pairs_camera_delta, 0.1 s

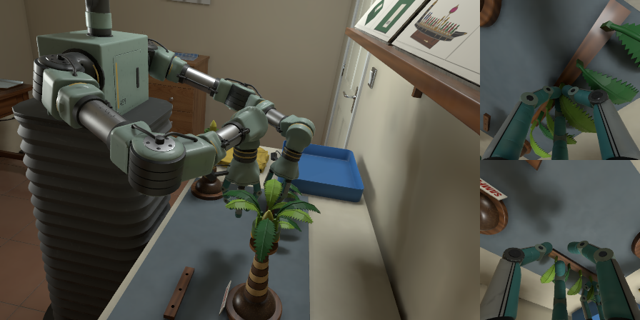R -2 128 909, -9 89 44, 6 -43 90, 29, tips 0 -23 146, 20 11 147, -20 11 146. L 110 127 1122, -33 89 31, 59 -7 81, 5, tips 0 12 146, 5 -3 146, -11 -6 146. Base. Camera 648, 10 -90 -43

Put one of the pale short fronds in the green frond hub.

R: position x=+0 y=+0 z=+0 rotation rx=-0.1 ry=+0.0 rz=+0.0 grip=-1 thumb thumb_x=+0 thumb_y=+0 thumb_z=+0 index index_x=+0 index_y=+0 index_z=+0 middle middle_x=+0 middle_y=+1 middle_z=+0 | L: position x=+1 y=-7 z=-3 rotation rx=+0.0 ry=+0.0 rz=-0.1 grip=-5 thumb thumb_x=+0 thumb_y=-2 thumb_z=-1 index index_x=-3 index_y=+2 index_z=-2 middle middle_x=+2 middle_y=+1 middle_z=-1 | base forward=+0 left=+0 turn_left=+0.0
